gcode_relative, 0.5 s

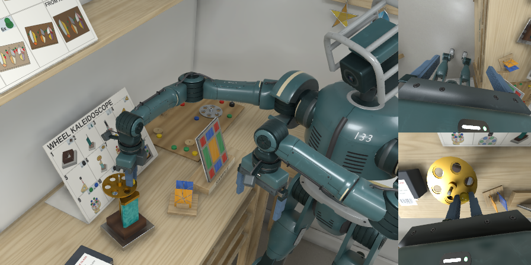R 518 -425 197, 0 0 -100, -86 -51 0, 21. L 415 -31 339, 0 0 -100, 0 -100 0, 110. Base. Camera 1119 415 1145, -58 -55 -60, -72 69 6

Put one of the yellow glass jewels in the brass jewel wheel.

T1 G91 G1 X0.9 Y1.6 Z-2.5 A0.0 B0.0 C0.0 S15.1
